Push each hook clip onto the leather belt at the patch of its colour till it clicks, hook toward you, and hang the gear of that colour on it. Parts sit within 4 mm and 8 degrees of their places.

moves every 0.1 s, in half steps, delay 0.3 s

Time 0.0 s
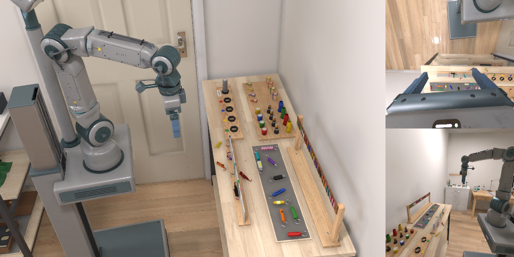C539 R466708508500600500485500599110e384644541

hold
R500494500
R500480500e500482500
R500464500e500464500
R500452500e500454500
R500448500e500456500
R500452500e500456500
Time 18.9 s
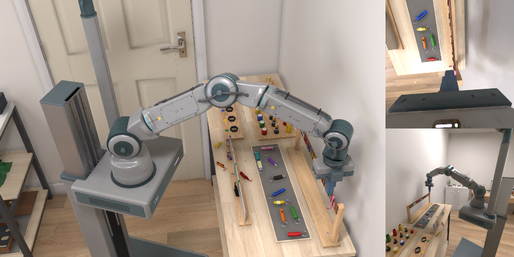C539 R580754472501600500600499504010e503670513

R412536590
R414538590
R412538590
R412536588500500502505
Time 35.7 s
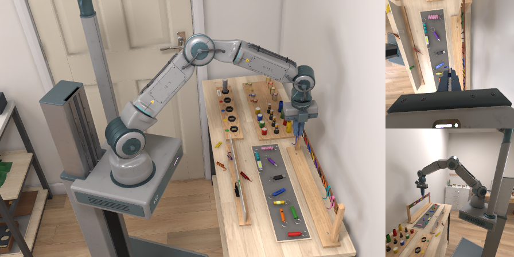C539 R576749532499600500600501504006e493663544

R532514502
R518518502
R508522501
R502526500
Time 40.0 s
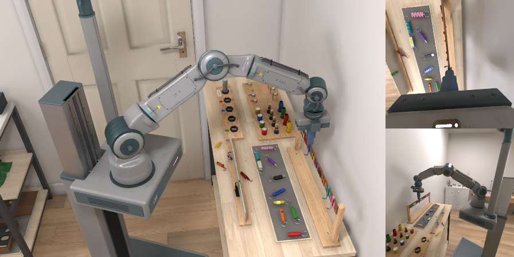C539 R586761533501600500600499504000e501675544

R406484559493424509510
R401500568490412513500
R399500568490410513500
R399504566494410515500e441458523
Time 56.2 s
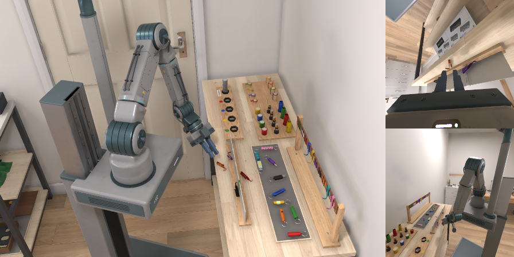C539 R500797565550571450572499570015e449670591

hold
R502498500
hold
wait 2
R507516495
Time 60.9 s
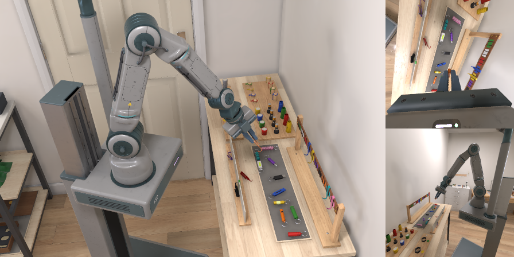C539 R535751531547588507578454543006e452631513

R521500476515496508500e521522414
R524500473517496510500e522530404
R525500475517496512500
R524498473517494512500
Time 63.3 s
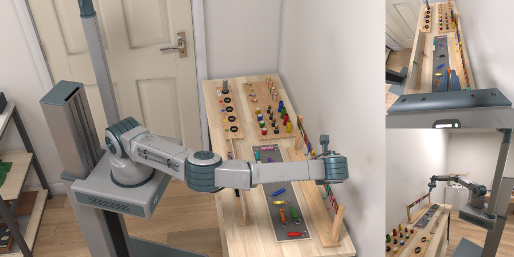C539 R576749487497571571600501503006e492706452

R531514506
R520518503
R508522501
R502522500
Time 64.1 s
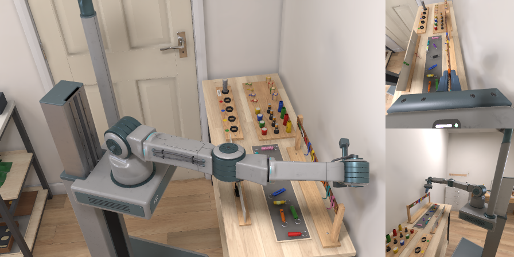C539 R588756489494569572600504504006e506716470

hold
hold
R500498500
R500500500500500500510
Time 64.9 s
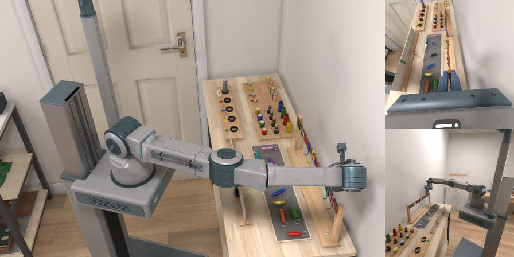C539 R588759489496569572600501504016e504717466

R498488502490500499500
R498478502478500497500
R498480502464500497500
R499488504452500498500
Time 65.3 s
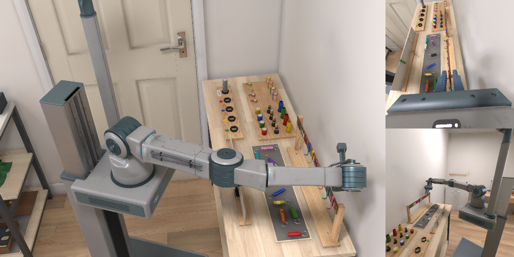C539 R588759489496570571600501504014e504715465

R499494504446502497500
R500494502444500497500
R500492500446500497500
R502492502448500497500
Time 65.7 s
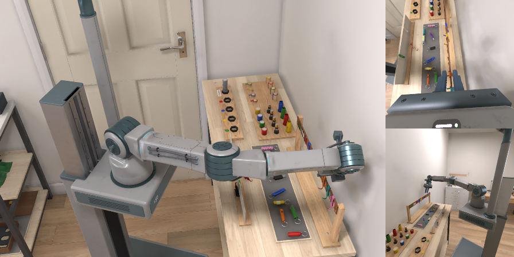C539 R587756489497584554600501504014e502706464

R500492502454500498500
R498492500462500497500
R500498500478500499500
R500504500492500499486
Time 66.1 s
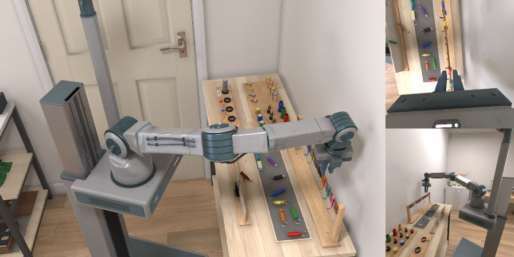C539 R587754489499599513600501504014e501691471

R500506498
hold
R500500500
hold
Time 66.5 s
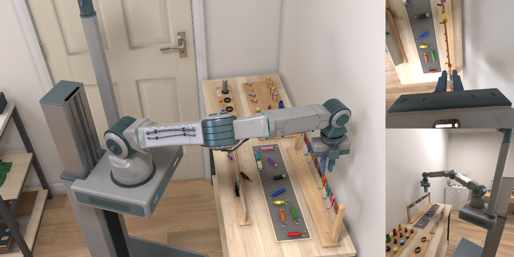C539 R587754489500600499600500504000e501688473

hold
hold
hold
hold
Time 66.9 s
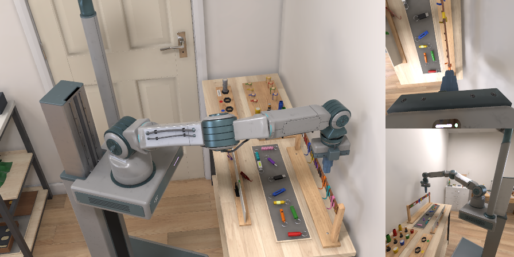C539 R587755489500600500600500504000e502688473

R500518500
R500536500
R500538500
R500526500
R498520500
R500520500
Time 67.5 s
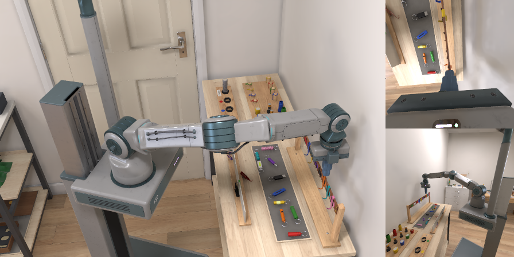C539 R587760489500600500600500504000e502691473

R500528500
R500534500
R500536500
R500534500
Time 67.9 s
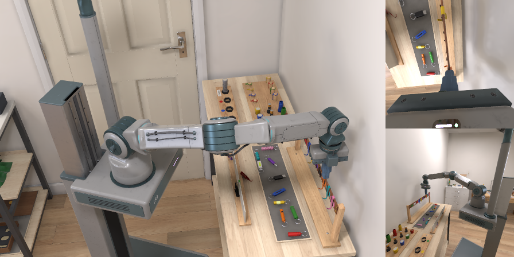C539 R587761489501600500600499504000e502691472

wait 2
R500504500
R496478501499500504510
R479456505488500496507
R458448511475498487509
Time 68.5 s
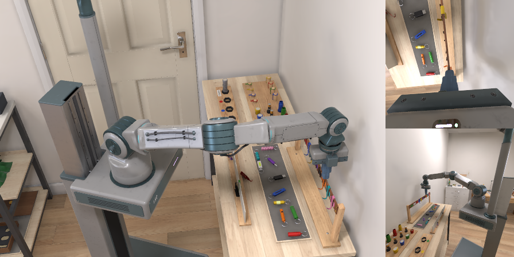C539 R587761489501600500600499504000e502691472

R453478518462494481500
R463512523455492476500
R463532536454486468500
R458534547460480463500
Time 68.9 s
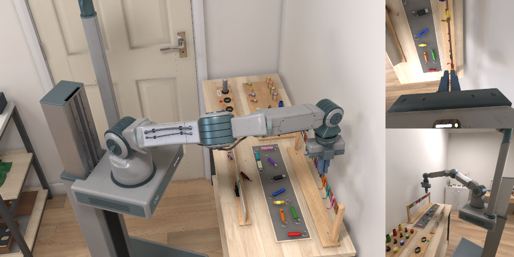C539 R582754491506599488600495505012e496679472

R450538556479472461500
R447546566499466464500e471464502
R440552573519464474500e471484474
R436554578534466486500e476504455
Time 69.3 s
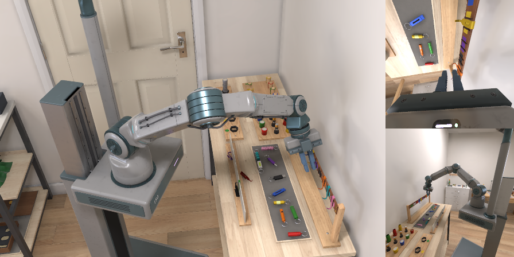C539 R574760498531587461595475521012e491665480

R431554580542470505500e480516449
R427556579542472521500e492526455
R424558577529476538500e511530477
R422558575512476548500e532538500
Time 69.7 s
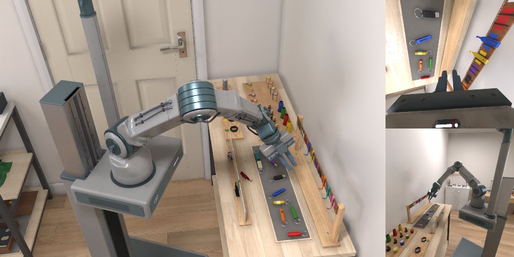C539 R562770514552584484582456537012e486665473

R425556567489476551500
R428550557470476547500
R436544544455476537500
R445536535448478526500
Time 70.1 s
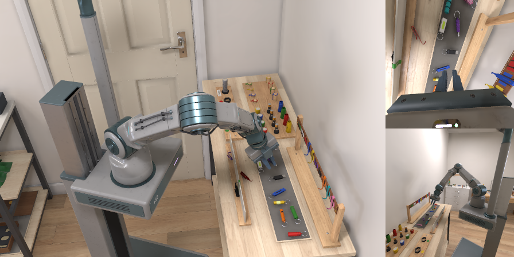C539 R546782529528596506585473545012e491671472

R458526525453482518500
R469518518462486513500
R485510510479492507500
R496504503492496503500
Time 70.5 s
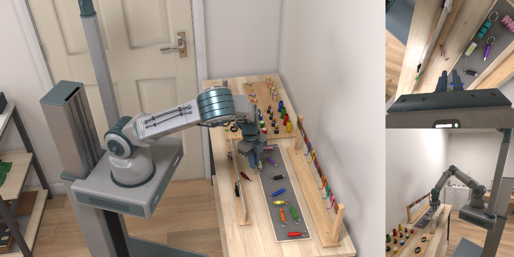C539 R533791538505597478579510561012e504676494

hold
hold
R484518512502500500500
R471536521504500501500e513524508
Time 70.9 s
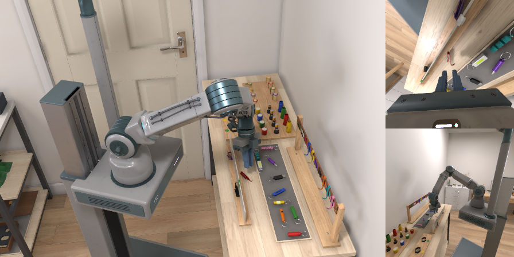C539 R530792540502594465574522563012e506678500

R469542520504500501500e517530508
R480538514504502501500
R487534506
R494532499
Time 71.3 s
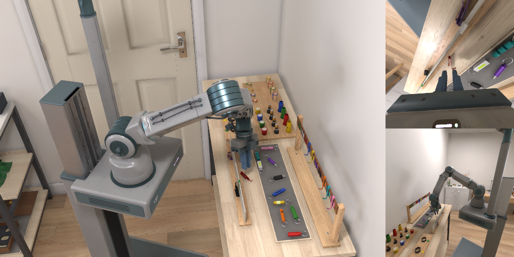C539 R527797543502594466574522563012e509682501

R500518498
hold
hold
R500500500500500500494
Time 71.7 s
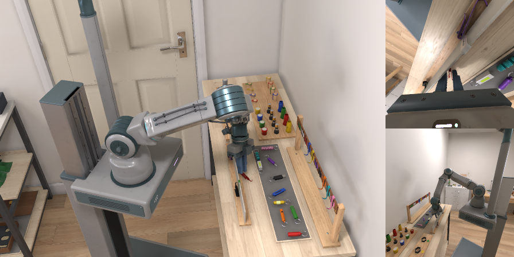C539 R524803544501595467575521563012e510685502

hold
hold
hold
hold
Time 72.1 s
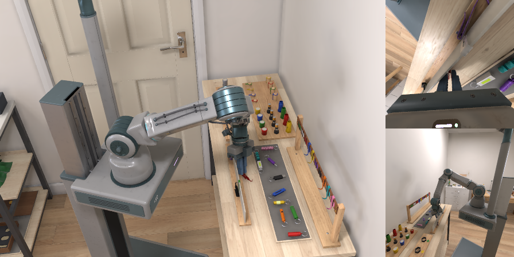C539 R525804544501595467575521563006e511686503

hold
R498500500
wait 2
R498502500e496486518
Re487460551
Re480444576
R498502500e475444584
R498502500500498500497e473452583
Re471460583
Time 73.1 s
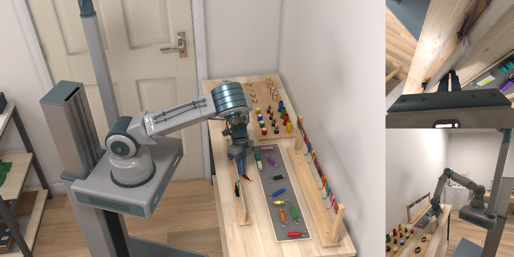C539 R524804544501595467575521563006e509682507

Re471466581
R498502502500500502507e470474579
Re470480577
Re471486573
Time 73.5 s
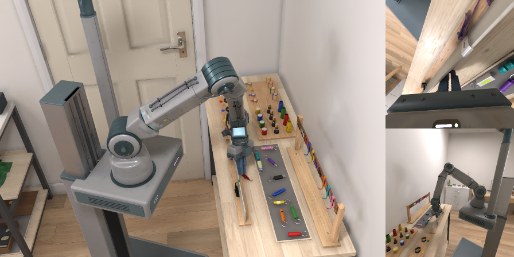C539 R525804543502594467574521564006e502670528

Re471490569
Re472494565
Re472498561
Re473500557
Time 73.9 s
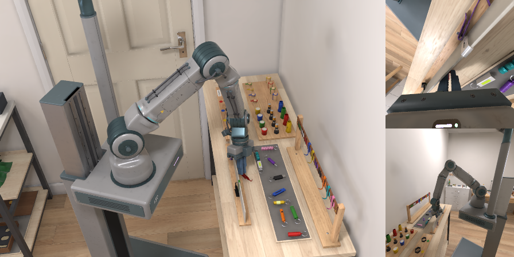C539 R525804543501594467574521563006e496667543

R499482504502498500500
R503454506504494499500e481462477
R519438507509476493500e476446453
R537438509516452488500e470444450
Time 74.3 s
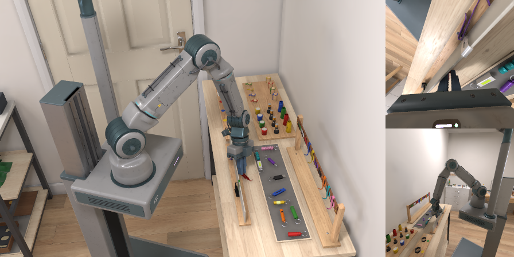C539 R525804544501594467574521563006e491666553

R547446512518436484500e465450459
R551448511517430478500e463456471
R553450509511432473500e460464495
R551450511508434473500e454474532
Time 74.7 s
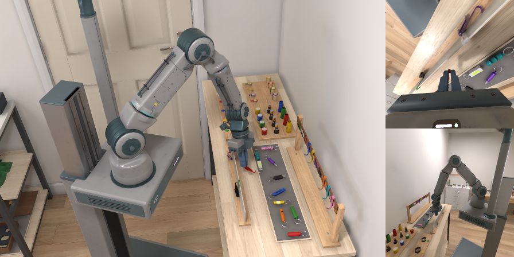C539 R530792546513596477558511580006e485655543

R543458510505440474500
R537462509501450474500
R535464509499456474500
R541456509491454473500
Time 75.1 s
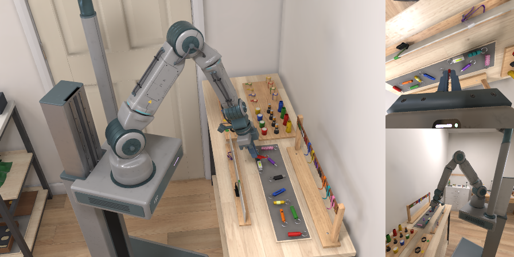C539 R541782547537593497514498599006e476649548

R552448503479444471500
R548454500471448478500
R530472500471466492500
R514486498473482503500
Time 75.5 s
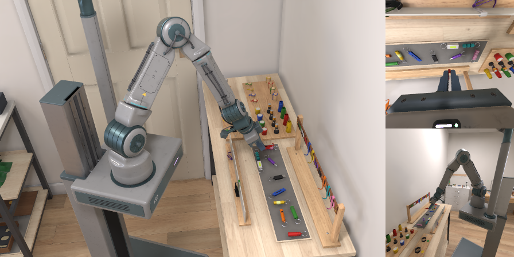C539 R548774549552585510479502598006e468653564

R511490493473488505500
R511490495473490505500e503488474
R512490498475490505500e498500500
R515490496471486508500e484534562
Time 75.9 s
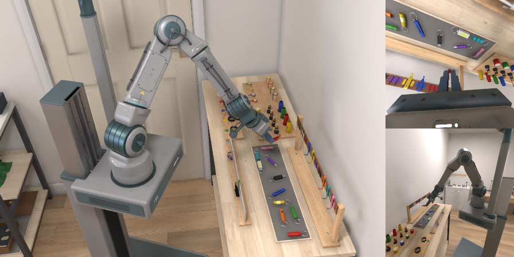C539 R554768549554584505457522588006e467651562

R515492494462484515500e471570613
R515488494455484518500e471582615
R517484490451482522500e481592602
R520478486444476529500e493602588
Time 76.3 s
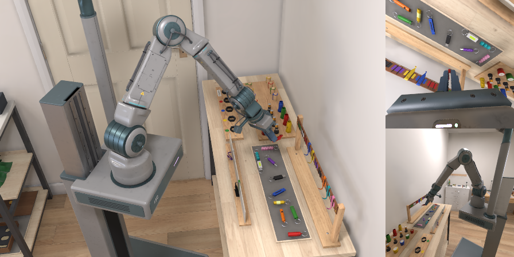C539 R557766548550586495449534579006e466653566

R524474487437474534500e507606569
R526472489437474538500e520598547
R526470487438474542500e535588529
R526470487440474547500e547580512
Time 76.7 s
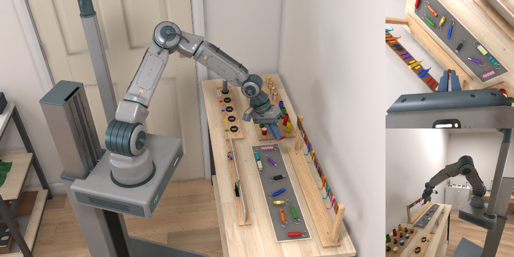C539 R561762546536587467429549552006e463677590

R526470489443478549500e553572499
R525468491445480551500e560568488
R523468491449482552500e559564481
R521470493455486549500
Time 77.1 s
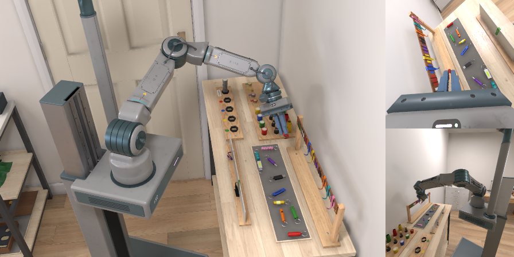C539 R566756545521577439411541520006e468690594

R517478496467492536500
hold
R500498498
R498498498500500500500
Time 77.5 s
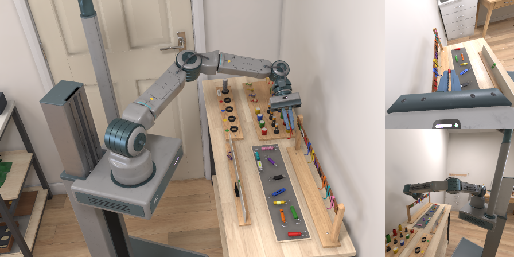C539 R571749543504552415400505498006e482705589

hold
hold
R520504501500498502500
R540506503498498504500
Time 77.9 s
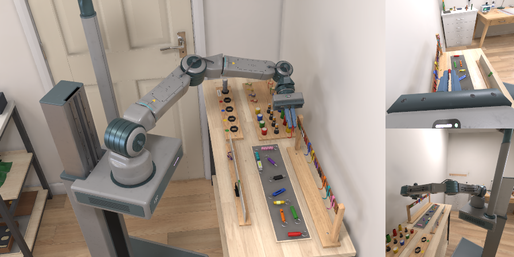C539 R572748543502549413400500497006e483706589

R556508501497500506500
R558508501497500506500
R548510500498500504500
R534514500
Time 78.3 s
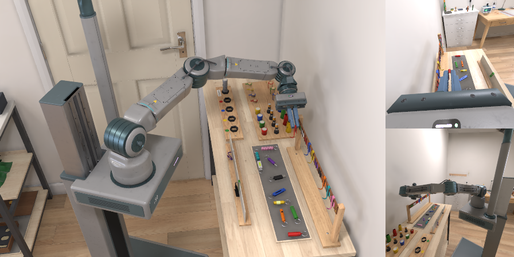C539 R577749544502548412400498497006e491710583

R518518502
R508522501
R502522500
R502522498500500498500
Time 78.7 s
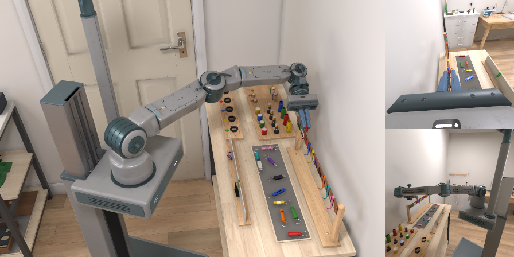C539 R586752544501547412400496497006e501718571

R500522498501500496500
R500522500501500494500
R500514500
hold
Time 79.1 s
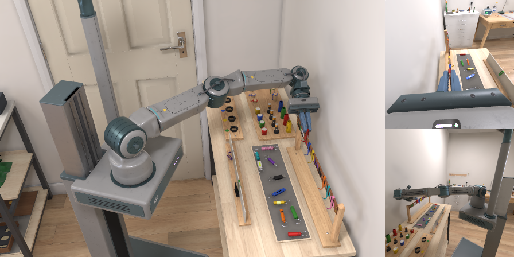C539 R586756544501547412400496497006e502720571

hold
R502500498500498498510
R502500498500498498508
hold
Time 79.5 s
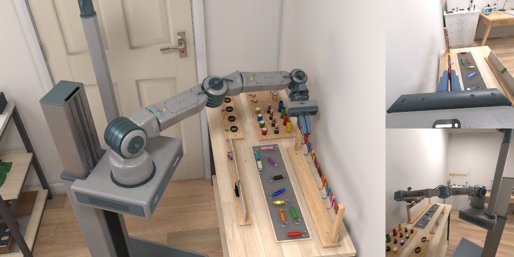C539 R586759544501547412400498497006e501720572

hold
R500498500
R498488500510500501500
R498480498524500501500
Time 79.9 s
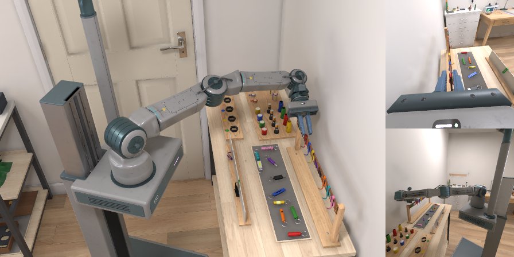C539 R586759544503547412400499497014e500720573

R496482498540500501500
R498494498552500501500e488420500
R500500498558500501500
R500498498558500501500
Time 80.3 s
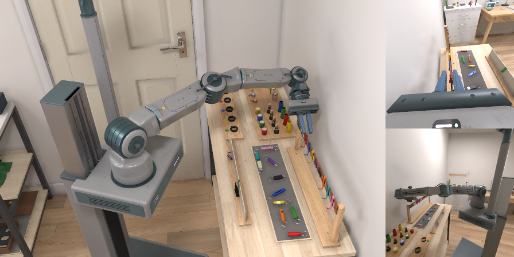C539 R586756543502556417400499496014e498711574

R498496500558500501500
R498496502558500501500
R500494502560500502500
R500492502558500501500
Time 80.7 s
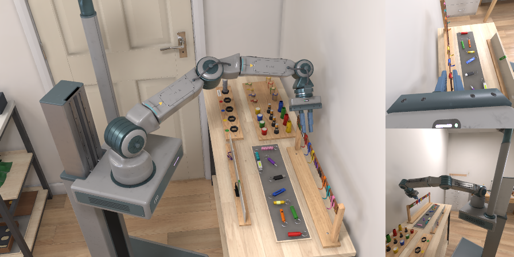C539 R586756543502584446400500496014e497693569

R500490500552500503500e509454443
R500492502542498501500
R500500502524500501500
R500504500510500501486
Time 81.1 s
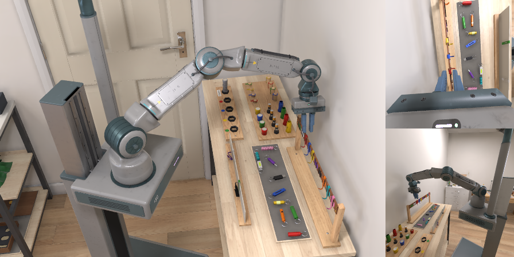C539 R586755543501599485400500497014e498680557

R500506500
R500504500500500500500
hold
hold
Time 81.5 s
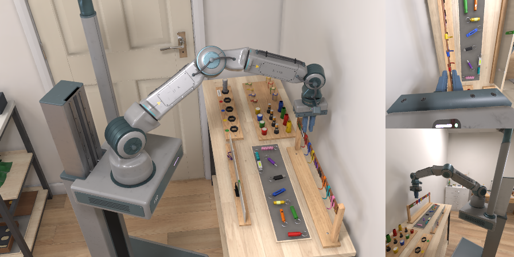C539 R586755544500600500400500496000e499678554

hold
R500500498
hold
hold
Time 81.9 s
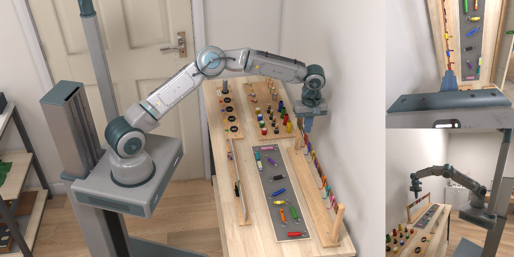C539 R586755544500600500400500496000e499678554

R500516500
R500532500
R500536500
R500526500
R500522500
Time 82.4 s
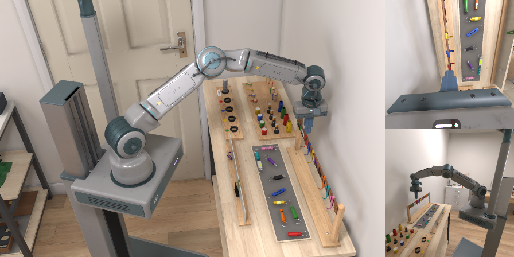C539 R586758544500600500400500496000e500680554

R500528500
R500538500
R500544500
R500546500
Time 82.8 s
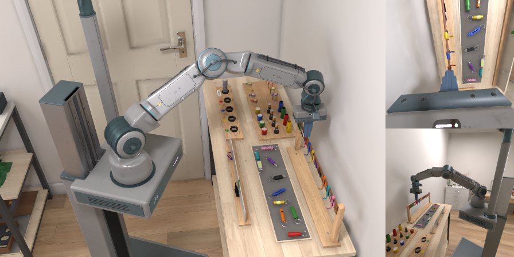C539 R586761544501600500400501496000e501680554

hold
hold
R500516500
R494488501499498504510e491492505
R467468506500490502508e468462516
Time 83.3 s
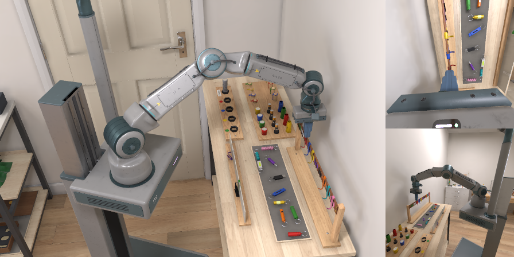C539 R586761544502600501400502496000e501681554

R436458512498480500510e444434525
R409488521494470501500e433432538
R398530527489466505522e431450548
R393554531481470504500e428466559
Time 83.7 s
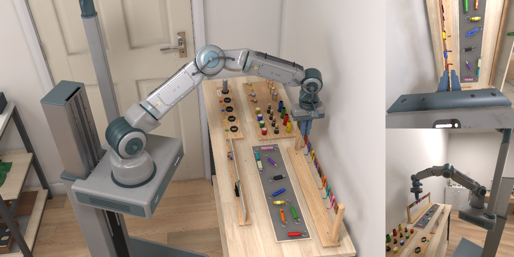C539 R580756545500600500401500489012e495674556

R392554528476474499514e421474566
R393552529473468489500e408474569
R399554529475458479514e397472563
R401552532479442473500
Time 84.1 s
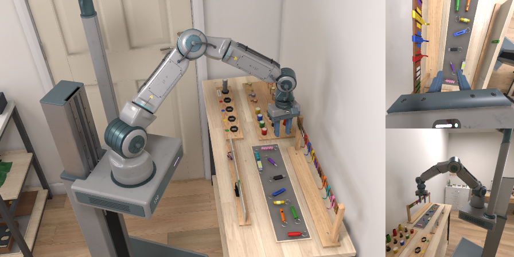C539 R561763550500600491404497471046e484666564

R401552534485426476505
R398552537493414491500
R394554539499410510500
R390556540506414531500
